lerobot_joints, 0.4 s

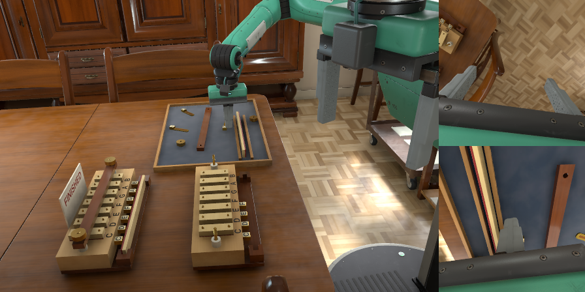R joints 100 65 -113 115 -93 76 -36, 505 -342 59, 0 0 -100, 100 -7 0, 0. L joints 125 66 -93 104 112 -114 61, 484 399 388, 0 0 -100, -33 94 0, 110. Torso joints 537. Base. Camera 685 733 576, -12 -87 -48, -98 17 -6
{"right_j1.pos": 99.9, "right_j2.pos": 64.8, "right_j3.pos": -112.9, "right_j4.pos": 115.5, "right_j5.pos": -92.6, "right_j6.pos": 75.5, "right_j7.pos": -35.8, "right_grip.pos": 0, "left_j1.pos": 125.0, "left_j2.pos": 66.2, "left_j3.pos": -93.1, "left_j4.pos": 103.6, "left_j5.pos": 111.9, "left_j6.pos": -114.1, "left_j7.pos": 61.2, "left_grip.pos": 100, "t1.pos": 536.5, "forward.pos": 0.0, "left.pos": 0.0, "turn_left.pos": 0.0}

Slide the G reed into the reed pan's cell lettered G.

{"right_j1.pos": 100.1, "right_j2.pos": 65.1, "right_j3.pos": -112.7, "right_j4.pos": 115.3, "right_j5.pos": -92.3, "right_j6.pos": 76.0, "right_j7.pos": -35.5, "right_grip.pos": 22, "left_j1.pos": 125.0, "left_j2.pos": 66.2, "left_j3.pos": -93.1, "left_j4.pos": 103.6, "left_j5.pos": 111.9, "left_j6.pos": -114.1, "left_j7.pos": 61.3, "left_grip.pos": 100, "t1.pos": 536.6, "forward.pos": 0.1, "left.pos": -0.2, "turn_left.pos": 0.0}
